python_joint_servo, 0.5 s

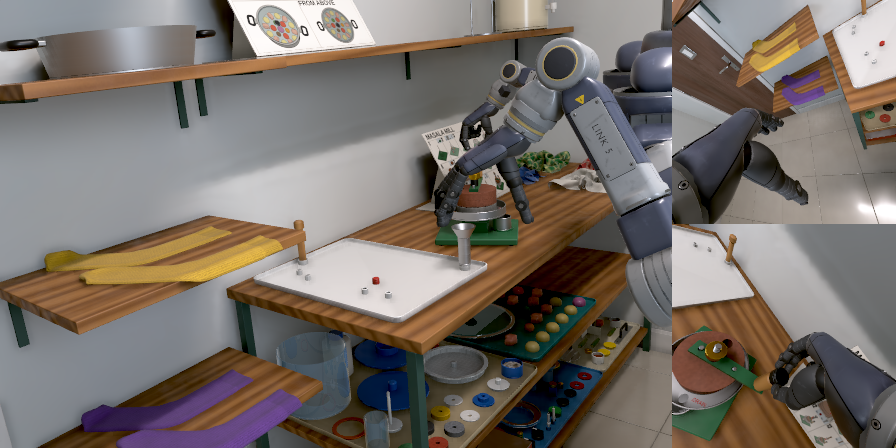R joints 82 83 -65 56 91 -76 -35, 474 -610 239, -1 0 -100, 100 8 -1, 21, tips 15 28 124, 24 64 125, 7 63 126, -10 40 64, -21 39 58. L joints -93 -66 145 127 82 -114 20, 322 350 308, 0 0 -100, -100 0 0, 96, tips 15 12 123, 21 -106 124, 4 -106 125, -13 -107 122, -28 -104 102. Torso joints 582. Base. Camera 198 1249 567, 36 -89 -27, -93 -35 -9
right.servo_j([1.428, 1.455, -1.143, 0.973, 1.589, -1.323, -0.607])
right.gripper.move(0.021)
right.move_thumb(0.015, 0.028, 0.124)
right.move_index(0.024, 0.064, 0.125)
right.move_middle(0.007, 0.063, 0.126)
right.move_ring(-0.010, 0.040, 0.064)
right.move_little(-0.021, 0.039, 0.058)
left.servo_j([-1.616, -1.159, 2.526, 2.221, 1.432, -1.984, 0.353])
left.gripper.move(0.096)
left.move_thumb(0.015, 0.012, 0.123)
left.move_index(0.021, -0.106, 0.124)
left.move_middle(0.004, -0.106, 0.125)
left.move_ring(-0.013, -0.107, 0.122)
left.move_little(-0.028, -0.104, 0.102)
torso.move(0.582)
base.move(0.000, 0.000, 0.000)

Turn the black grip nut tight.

right.servo_j([1.443, 1.476, -1.276, 1.323, 0.991, -1.336, 0.700])
right.gripper.move(0.006)
right.move_thumb(0.017, 0.045, 0.119)
right.move_index(0.022, 0.055, 0.123)
right.move_middle(0.006, 0.055, 0.122)
right.move_ring(-0.010, 0.040, 0.059)
right.move_little(-0.021, 0.040, 0.054)
left.servo_j([-1.618, -1.161, 2.525, 2.219, 1.431, -1.983, 0.353])
